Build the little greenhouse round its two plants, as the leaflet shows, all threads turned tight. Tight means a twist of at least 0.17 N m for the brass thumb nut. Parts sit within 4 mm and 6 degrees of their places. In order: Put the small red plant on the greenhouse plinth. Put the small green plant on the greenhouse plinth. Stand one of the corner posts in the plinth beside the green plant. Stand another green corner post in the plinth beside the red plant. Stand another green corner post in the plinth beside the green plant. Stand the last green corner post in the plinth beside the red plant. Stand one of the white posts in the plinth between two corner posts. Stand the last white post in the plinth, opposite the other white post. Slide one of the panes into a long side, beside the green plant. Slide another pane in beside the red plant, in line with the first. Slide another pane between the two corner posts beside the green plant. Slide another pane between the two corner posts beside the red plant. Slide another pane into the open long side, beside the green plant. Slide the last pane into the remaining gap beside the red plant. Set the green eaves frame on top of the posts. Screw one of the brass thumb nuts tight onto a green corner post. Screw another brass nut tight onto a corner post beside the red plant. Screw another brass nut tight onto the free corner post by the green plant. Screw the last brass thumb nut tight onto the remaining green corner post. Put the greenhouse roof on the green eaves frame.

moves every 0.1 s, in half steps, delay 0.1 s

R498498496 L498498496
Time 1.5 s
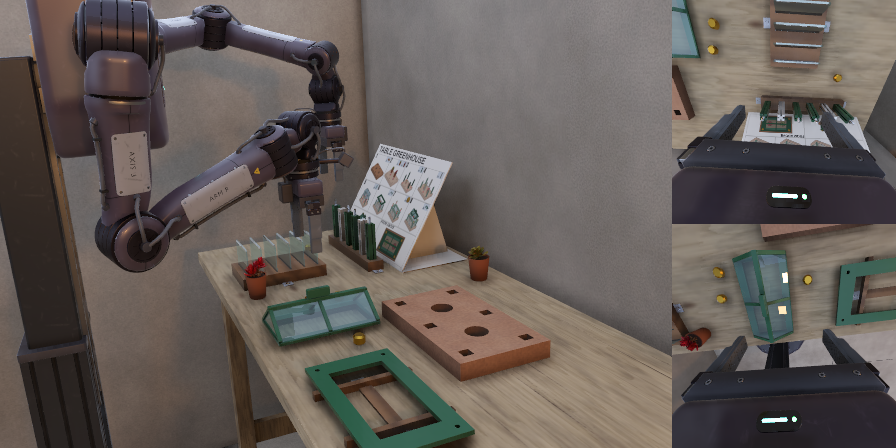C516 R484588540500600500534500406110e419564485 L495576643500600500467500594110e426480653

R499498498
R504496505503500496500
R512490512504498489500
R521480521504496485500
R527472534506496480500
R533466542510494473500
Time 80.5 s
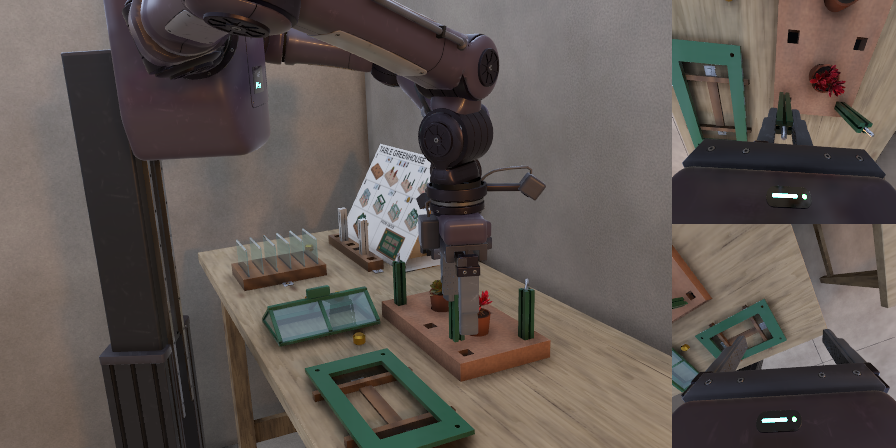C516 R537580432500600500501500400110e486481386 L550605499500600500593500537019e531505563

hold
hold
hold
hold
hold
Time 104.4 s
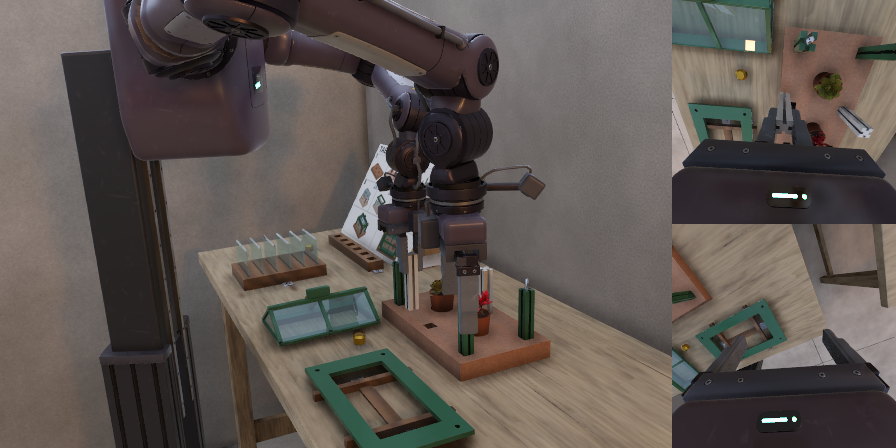C516 R537580432500600500501500400110e486482386 L536604529499600500593500537019e525506595

L517512490
hold
L497498504
hold
hold
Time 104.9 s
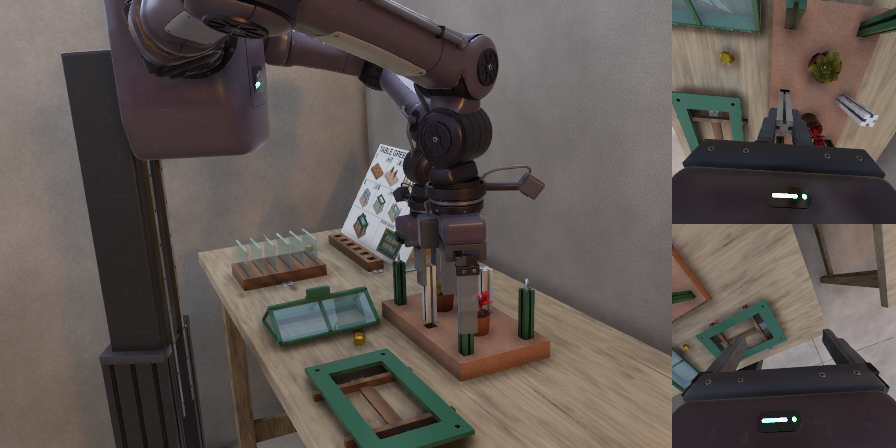C516 R536579432500600500501500400110e486482386 L540606527500600500593500537019e525507593

hold
L497500504
hold
hold
L497500504
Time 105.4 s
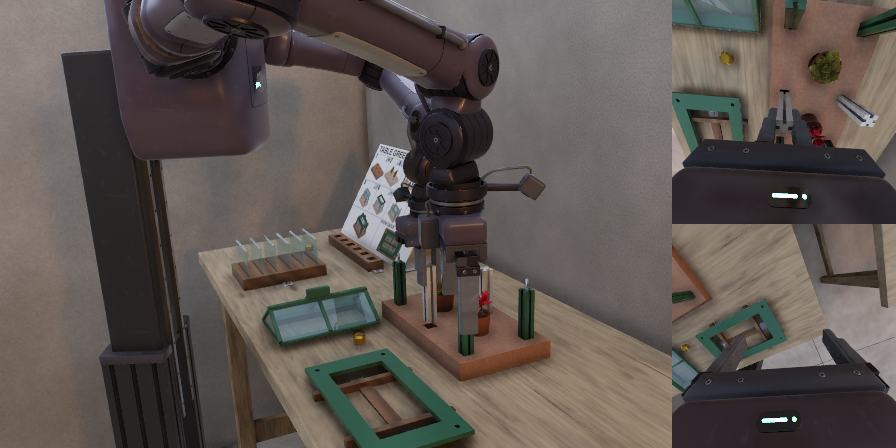C516 R537580432500600500501500400110e486482386 L540606527500600500593500537019e525507593

hold
hold
L499500503500498500500
L499504503
L498508501
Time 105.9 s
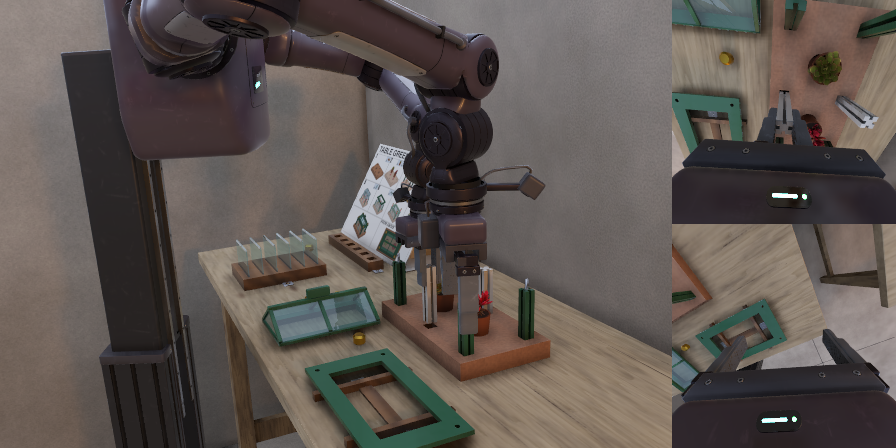C516 R537580432500600500501500400110e486482386 L540607527500600500593500538019e525508593

L496510502
L497510504
L499510503
L498510501
L499510503
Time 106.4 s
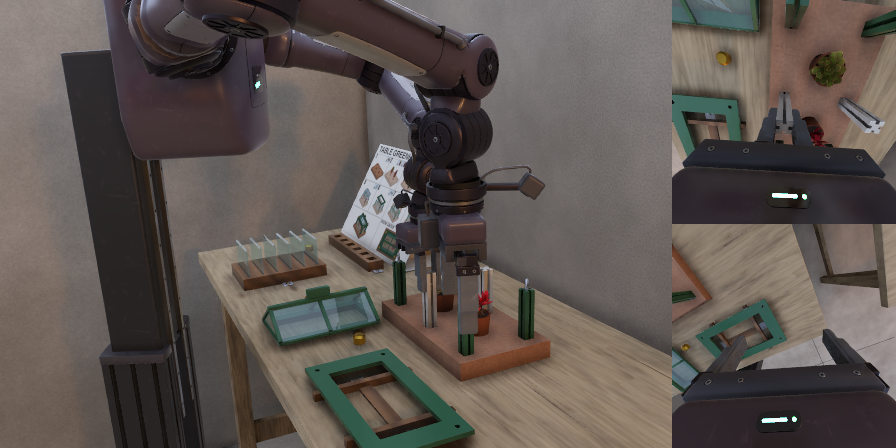C516 R536580432500600500501500400110e486482386 L540610527500600500593500538019e525509592

L499510503
L499510503
L497510504
L498510501
L498508501
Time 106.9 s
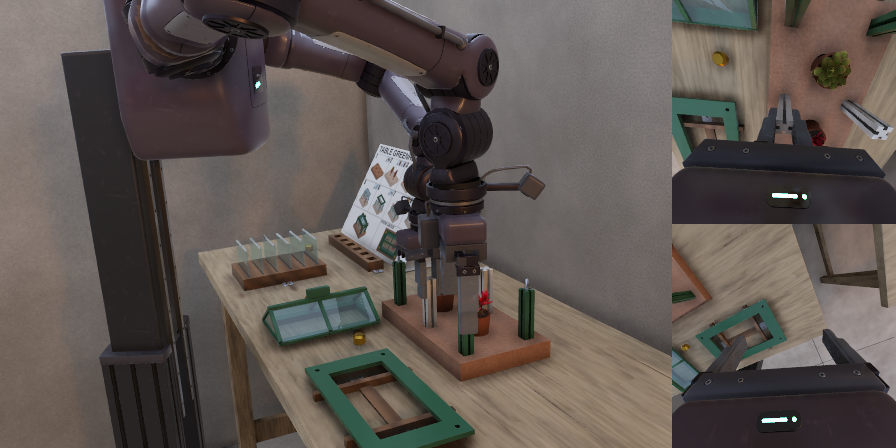C516 R537580432500600500501500400110e486482386 L540614527500600500593500537019e525511592

hold
hold
L497500504500500500516
hold
hold
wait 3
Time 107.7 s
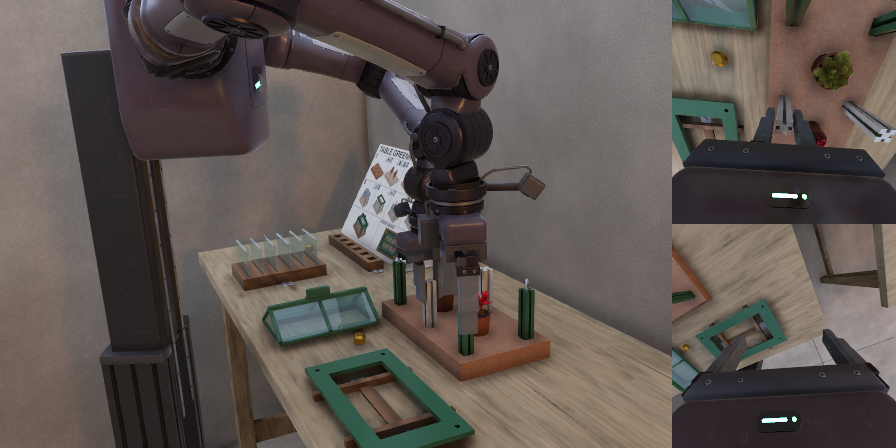C516 R537580432500600500501500400110e486482386 L540614527500600500593500538035e524511592

hold
hold
hold
L498476501
L497450504500500500484
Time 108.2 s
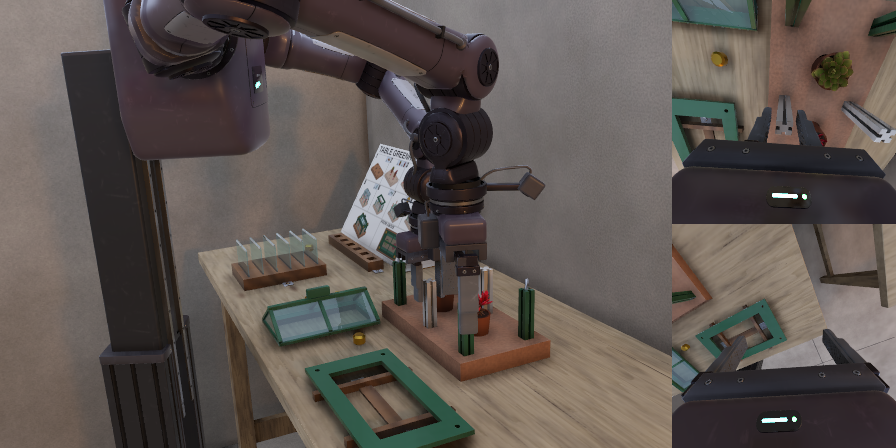C516 R537580432500600500501500400110e486482386 L540614527500600500593500538035e525511592

L493436512
L481432526e496462533
L466440558e478464561
L449456588e456470589
L437470605e438474598
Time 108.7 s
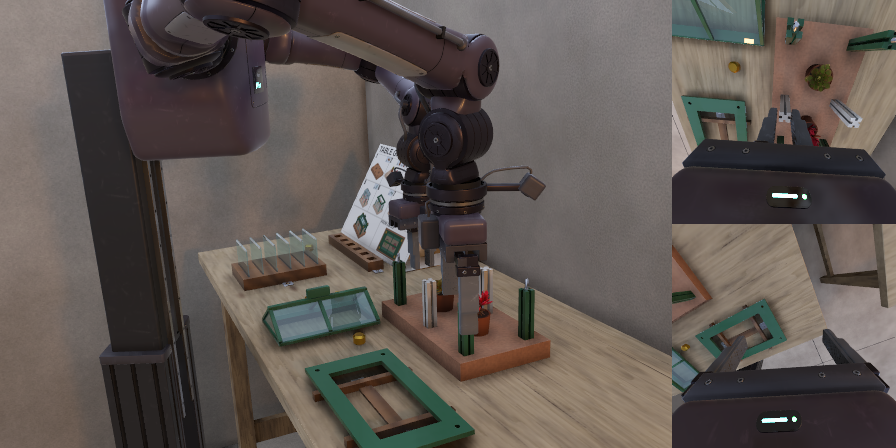C516 R537580432500600500501500400110e486482386 L535597536500600500593500538019e519501607

L432482609
L431488608500502500500
L431494608
L430500606
L430506606
